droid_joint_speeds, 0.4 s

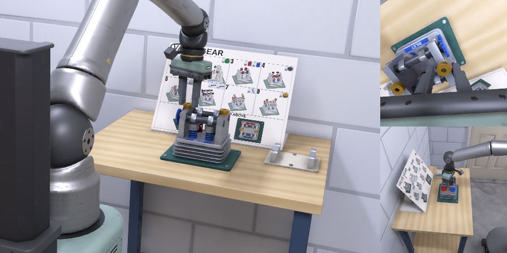R joints -1 38 -11 77 8 66 -170, 642 -67 154, 0 0 -100, 36 93 0, 33. Torso joints 518. Camera -808 -461 545, 92 24 -29, 28 -96 8

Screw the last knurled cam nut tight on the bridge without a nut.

[0.00, 0.00, 0.00, 0.00, 0.00, 0.00, -0.01, 1.00, 0.000]
